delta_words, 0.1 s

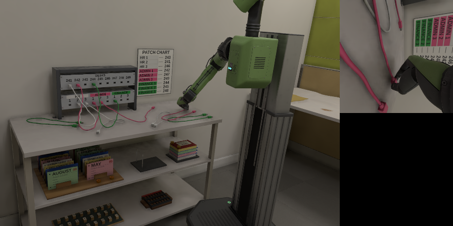R 154 581 2005, 43 65 62, -81 -1 58, 2, tips 15 35 124, 16 59 125, 7 44 69, -10 40 61. Base. Camera 1352, 2 30 95, 100 -7 0

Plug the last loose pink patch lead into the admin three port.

R left 10 up 31 near 1 tipaway 5 ccw 1 tipleft 1 close 2t505534484i507467483m500500498r500500498
